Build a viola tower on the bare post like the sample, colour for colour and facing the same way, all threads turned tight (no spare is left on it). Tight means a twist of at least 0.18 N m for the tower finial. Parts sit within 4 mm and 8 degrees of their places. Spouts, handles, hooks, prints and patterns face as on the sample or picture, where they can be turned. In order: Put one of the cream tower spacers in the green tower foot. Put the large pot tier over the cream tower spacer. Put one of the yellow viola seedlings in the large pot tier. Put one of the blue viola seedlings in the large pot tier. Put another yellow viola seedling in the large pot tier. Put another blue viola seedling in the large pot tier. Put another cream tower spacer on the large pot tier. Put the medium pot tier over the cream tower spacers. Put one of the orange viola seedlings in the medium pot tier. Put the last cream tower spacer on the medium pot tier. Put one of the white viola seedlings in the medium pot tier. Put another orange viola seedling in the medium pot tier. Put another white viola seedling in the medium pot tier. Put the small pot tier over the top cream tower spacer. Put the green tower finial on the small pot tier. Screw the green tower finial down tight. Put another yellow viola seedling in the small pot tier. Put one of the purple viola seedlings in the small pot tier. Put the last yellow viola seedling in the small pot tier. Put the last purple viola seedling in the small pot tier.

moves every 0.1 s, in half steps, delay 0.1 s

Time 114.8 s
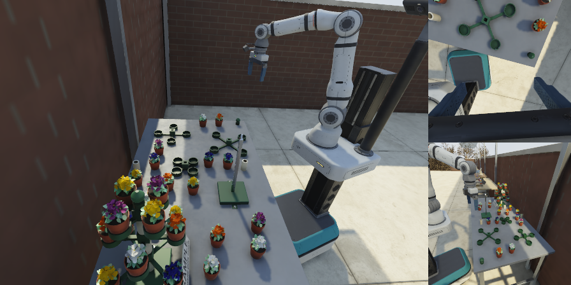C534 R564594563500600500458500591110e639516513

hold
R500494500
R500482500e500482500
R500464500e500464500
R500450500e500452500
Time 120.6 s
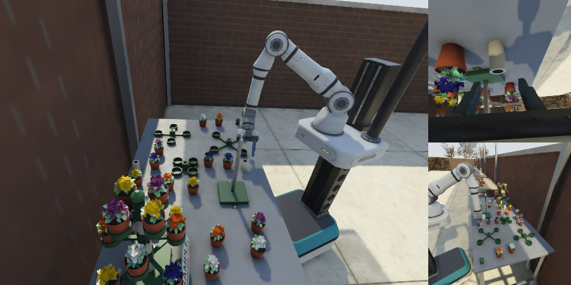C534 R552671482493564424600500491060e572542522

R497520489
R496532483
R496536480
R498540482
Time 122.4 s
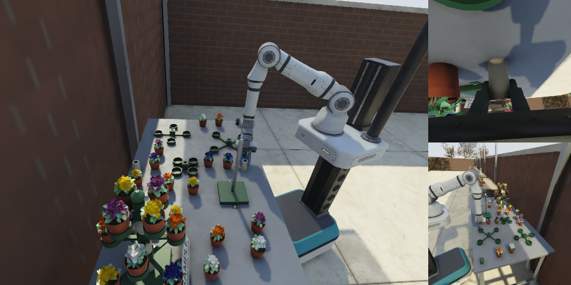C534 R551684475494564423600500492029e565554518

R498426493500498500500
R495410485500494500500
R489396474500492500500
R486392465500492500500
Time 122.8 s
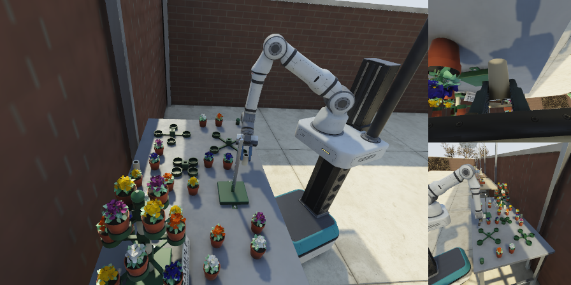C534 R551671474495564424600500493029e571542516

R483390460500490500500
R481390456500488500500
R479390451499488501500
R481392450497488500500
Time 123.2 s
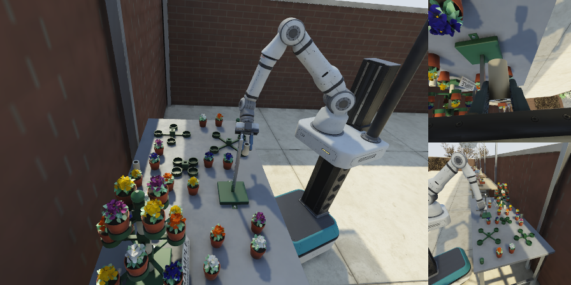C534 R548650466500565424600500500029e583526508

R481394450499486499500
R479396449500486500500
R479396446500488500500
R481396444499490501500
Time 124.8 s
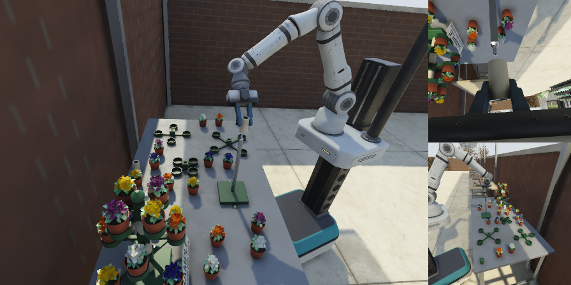C534 R535598430513564425598500518029e603510490

R496518499
R496526499
R497532500
R499532501
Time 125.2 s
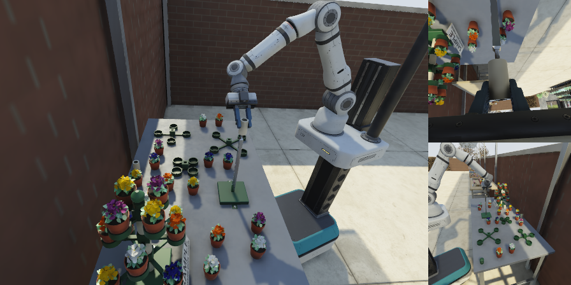C534 R534601430513564425598500518029e601511490

R500532500
R500534500
R503536500
R500548500
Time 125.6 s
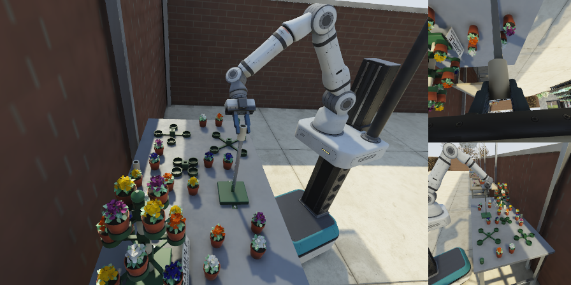C534 R534607430514564425598500518030e598513489

R500558500
R500570500
R500584500
R500596500
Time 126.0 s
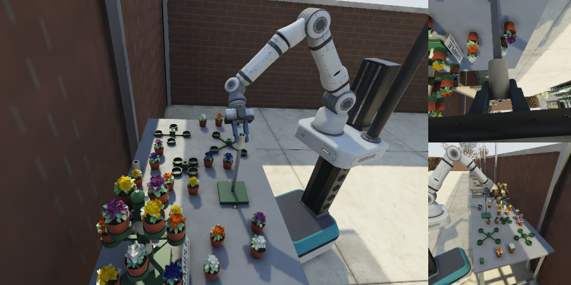C534 R534621430513564425598500518029e590520488

R500600500
R500602500
R500602500
R500600500
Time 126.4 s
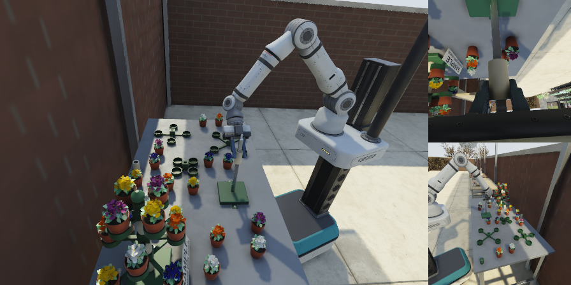C534 R534641430514564424598500518029e579531485

R500592500
R501586501
R501578501
R501572501
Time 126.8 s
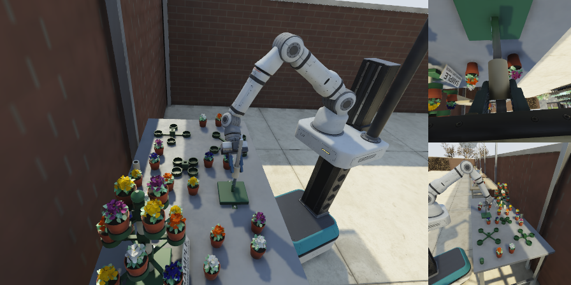C534 R534658430514564424598500518029e573540484

R500562500
R500554500
R500548500
R501540501
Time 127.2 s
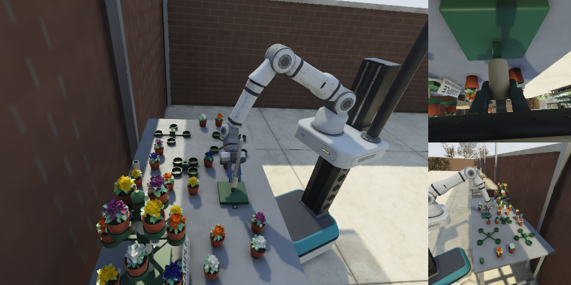C534 R534672430514564425598500518029e566552482

R500530500
R501522501
R500516500
R500510500500500500517
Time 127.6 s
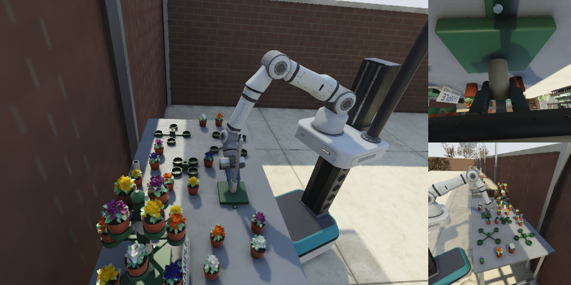C534 R534678430513564425598500518029e565556482

hold
hold
hold
hold
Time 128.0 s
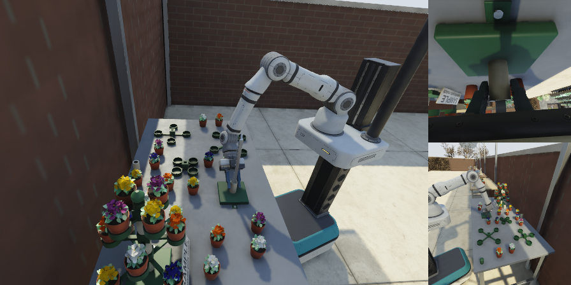C534 R534679430514564424598500518040e564557482

hold
hold
hold
R498488514
R496474531
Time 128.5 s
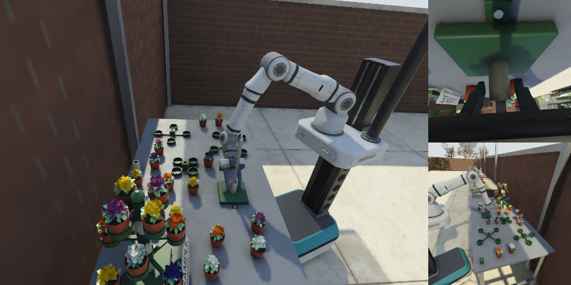C534 R534679430514564425598500518046e564557482

R492460547
R494454557
R495456571500502500500
R495460585500504500514
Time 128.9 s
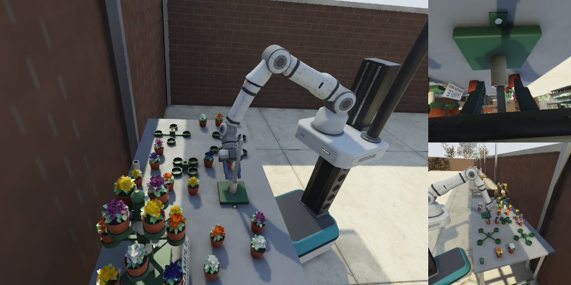C534 R532671440513564425598500517046e566552488

R499466596500504500500
R499468602500506500500
R502472607501506499500
R501476609500508500500
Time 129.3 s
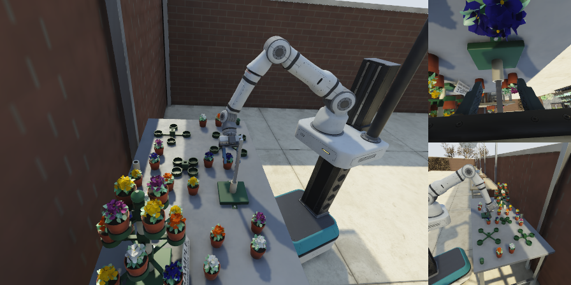C534 R532664459510564424599500513060e568545501

R501482609500508500500
R502488607500508500500
R503498609500510500500
R502508610500510500500
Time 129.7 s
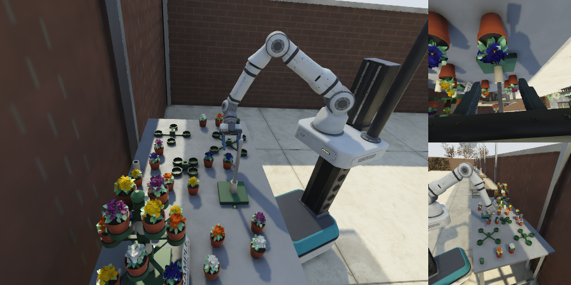C534 R532661484505564423600500507060e572542519

R505516610500510500500
R505520607501510499500
R508524607501510499500
R508526607500508500500
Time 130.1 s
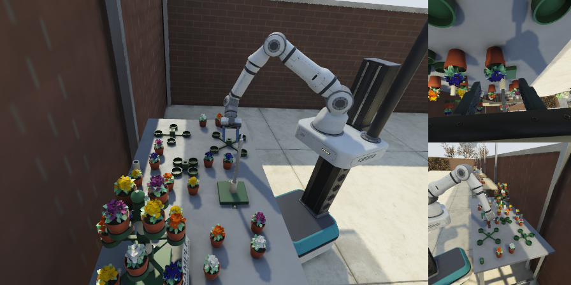C534 R532664503500564423600500500060e573544530

R509528606500508500500
R508526604501508501500
R509524597501506501500
R508522589500504500500
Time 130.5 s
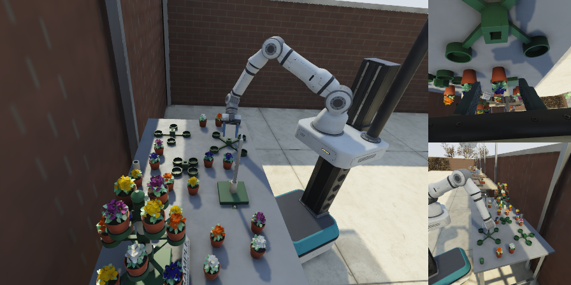C534 R534669524496564424600500495060e576550545

R506518571500504500500
R504514552
R503506527
R502502510
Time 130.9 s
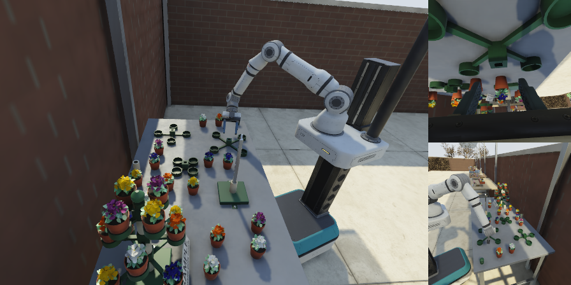C534 R535673538494564423600501493060e579557555

R500500500
hold
hold
R500510494
R499522489
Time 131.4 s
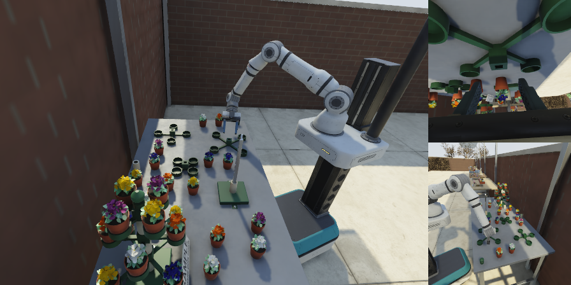C534 R535673538494564424600501493060e579557555

R499534483
R499540483
R501542482
R499540483
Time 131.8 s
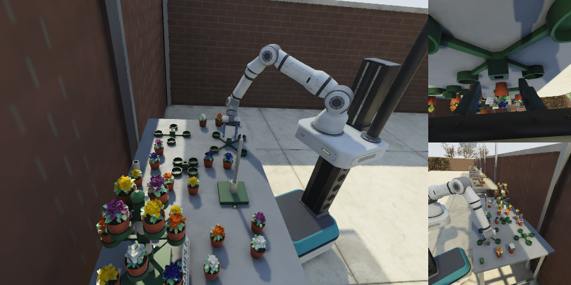C534 R535681534494564423600500493060e576562554

R498532485
R499524489500500500460
R500514494500500500460
R500508497500502500460
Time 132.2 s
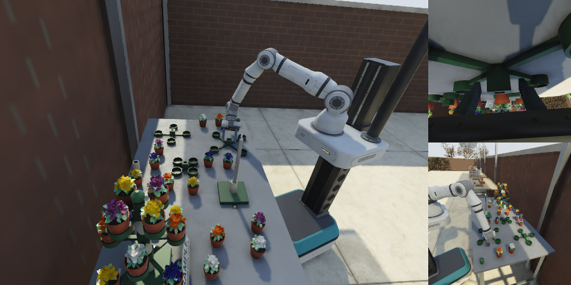C534 R535686532494564423600500493058e574566554

R499502499500502500460
R501500499500500500460
R500500500500500500464
hold
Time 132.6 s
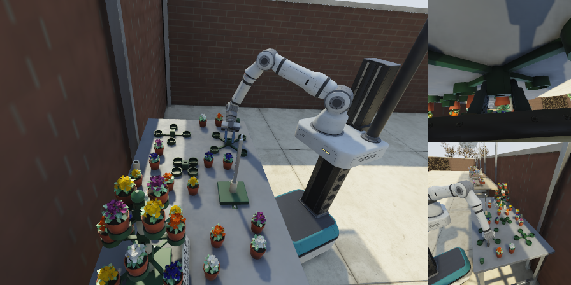C534 R535687532494564423600500492032e574567554

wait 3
R500480500
R500460500
R500440494
R501434484500498500500
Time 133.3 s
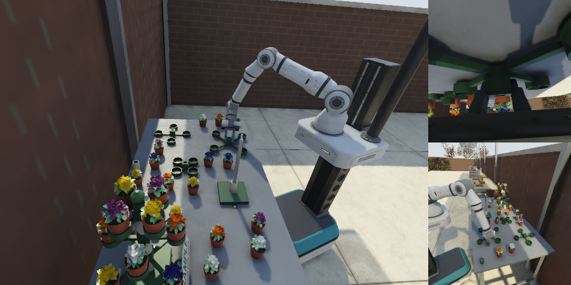C534 R534682532493564424600500492032e575561552

R498428463500496500500
R499424442
R500422426500496500500
R499424418500496500500
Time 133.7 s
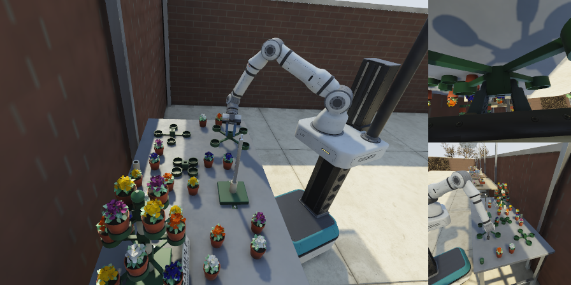C534 R534670525495564424600500493032e577551547

R499426415500496500500
R498428414499496499500
R498428414499494499500
R496428412
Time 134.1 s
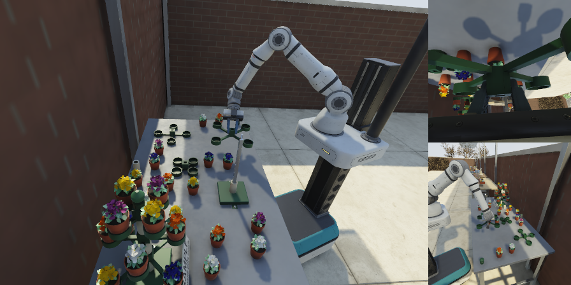C534 R534655508497565424600500496032e580537534

R497428411499494501500
R499428412499494501500
R498428414500494500500
R498428414500494500500
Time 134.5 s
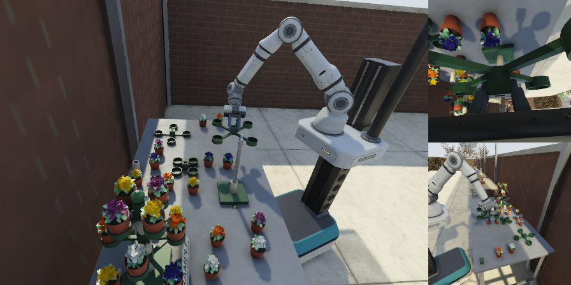C534 R534641491500564424600501500032e585526521

R496428412
R496430412497496500500
R496430412499494499500
R496430412500494500500
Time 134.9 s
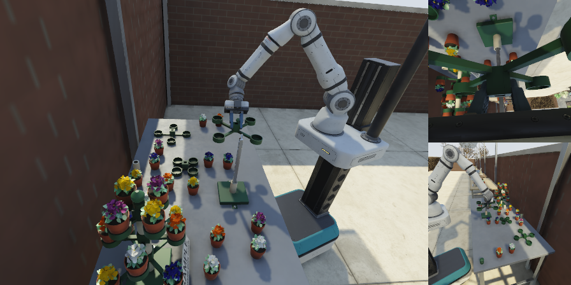C534 R534625471503564424600500504032e593516508

R496430412500496500500
R497430411499496501500
R497434408
R496440407
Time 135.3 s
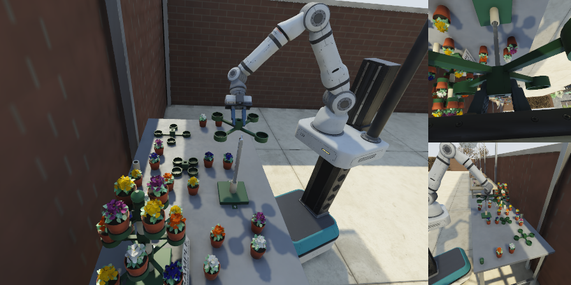C534 R533613455505565424600500507032e598512501

R499450409500498500500
R500462416
R502476429
R505488447
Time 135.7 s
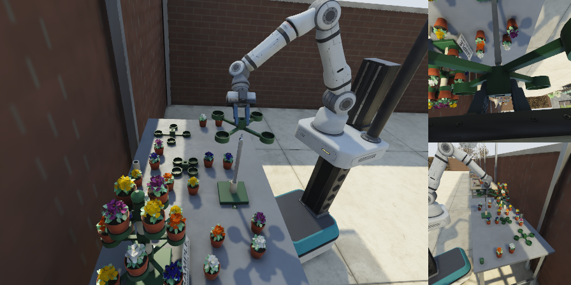C534 R533602435506565424600500508032e604509492

R504496471
R501498490
hold
hold
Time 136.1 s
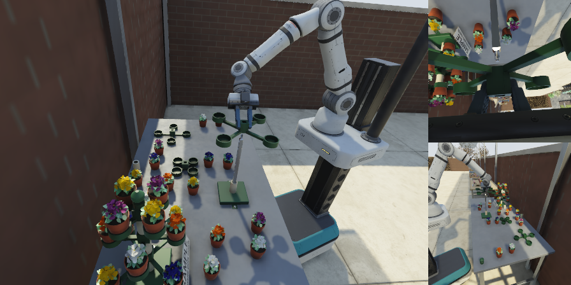C534 R534601430506565424600500508032e604509490

hold
R500510500
R500522500499500499500
R500530500
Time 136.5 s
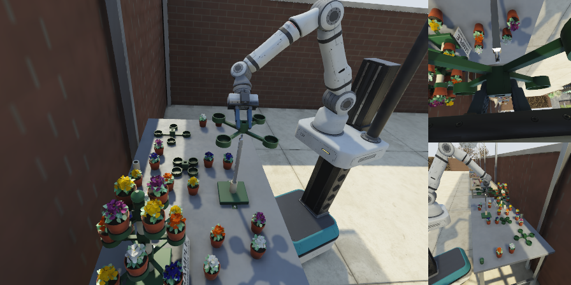C534 R534602430506565424600500508032e604509490

R500530500
R501530501
R501530501
R500532500
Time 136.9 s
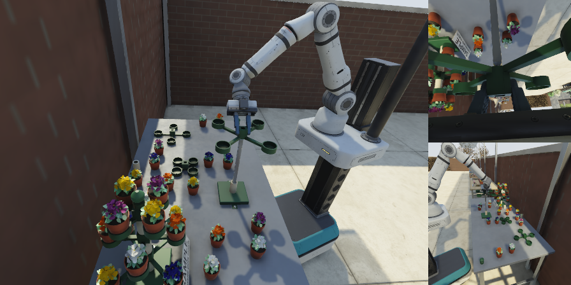C534 R534609429506564423600500508032e600512490

R500536500
R500546500
R500556500
R500570500
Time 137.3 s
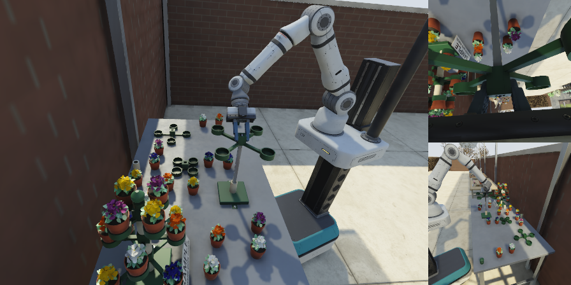C534 R534617430506564423600500508032e596515489

R500582500
R500592500
R500594500
R500590500
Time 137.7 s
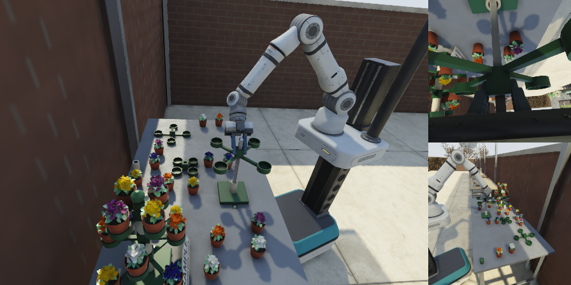C534 R534634430506564423600500508032e588522487

R500586500
R501578501
R501570501
R500562500
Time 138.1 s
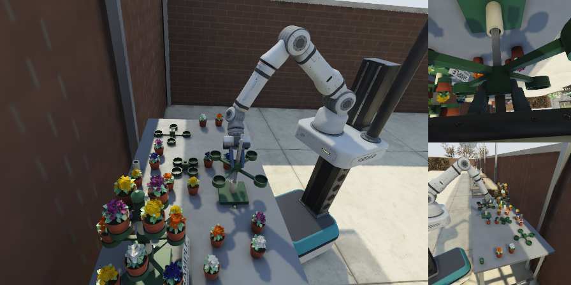C534 R534652429506564423600500508032e577535484

R500556500
R501548501
R501540501
R500532500
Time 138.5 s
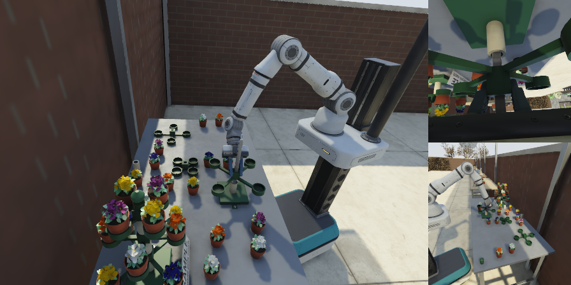C534 R534662430506564423600500508032e572541483

R500526500
R500518500
R501512501500500500514
hold
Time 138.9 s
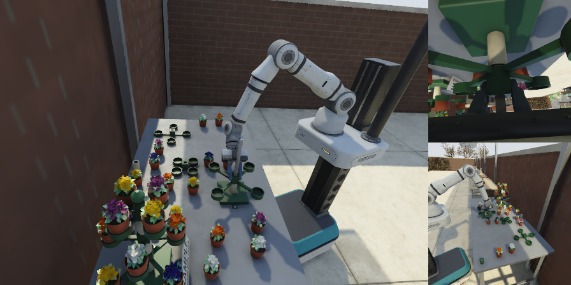C534 R533667429506564424600500508032e570545483

hold
hold
hold
hold
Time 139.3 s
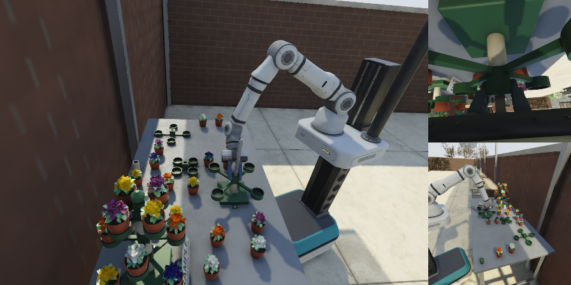C534 R534667430506564424600500508034e570546483

hold
hold
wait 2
R499488513
R497474530501500501500
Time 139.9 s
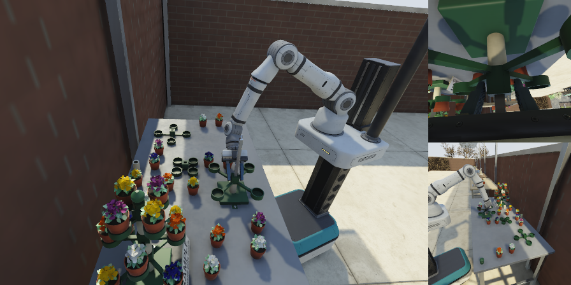C534 R534667430506564424600500508046e570546483

R496462545504502501500
R495460550510504501500
R481460548516508501500
R464464540521510500532
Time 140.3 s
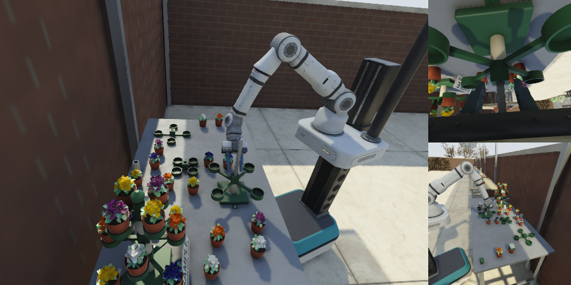C534 R532660438504567426600500506046e573540488

R442470528527512500500
R430478517531514499500
R427486506534516498500
R428492499535518497500
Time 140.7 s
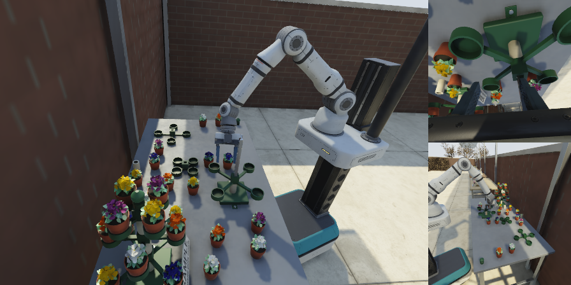C534 R521654444499580440600500497068e577534489

R433496493535518497500
R435500492535518497500
R436502490537518496500
R436506487535518494500
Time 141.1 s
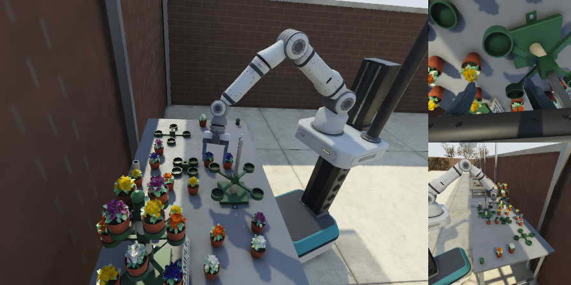C534 R507654442494592462599500485078e577536482

R435512482535518491500
R435520479535518491500
R439532474532516491500
R449544473528514493500
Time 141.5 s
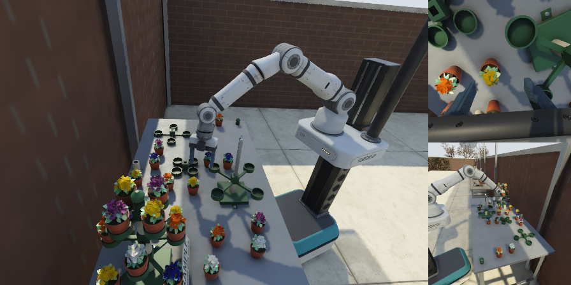C534 R494656438496599486596500473078e572547473

R465544473521512495500
R479536478517508496500
R491520489
R497508497503502500500
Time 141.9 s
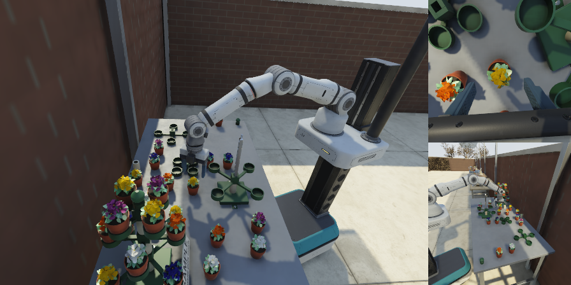C534 R488664433500600500594500467078e566566466

hold
hold
hold
R501514499
R501530499
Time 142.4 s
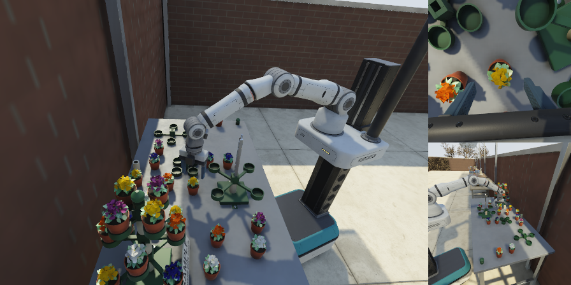C534 R487665433500600500594500466078e566568465

R501550499
R499558499
R500562500
R500558500
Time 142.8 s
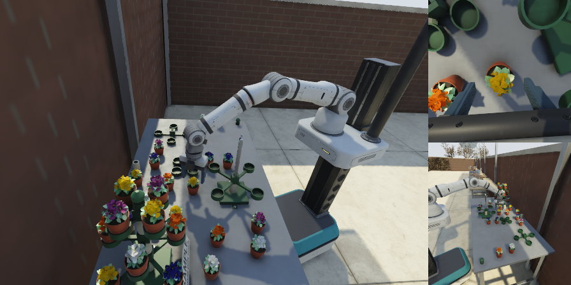C534 R488673433500600500594500466078e565574464

R503546500
R500534500500500500473
R499518499
R500512500
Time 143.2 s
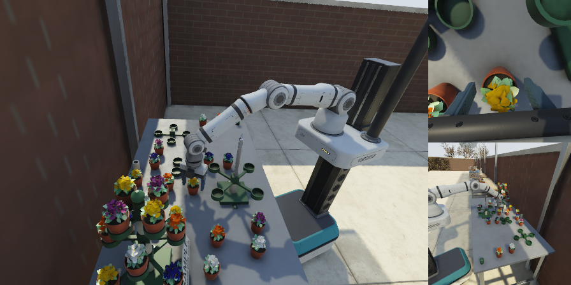C534 R488683433500600500594500466077e564581464

hold
hold
hold
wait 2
R501478501
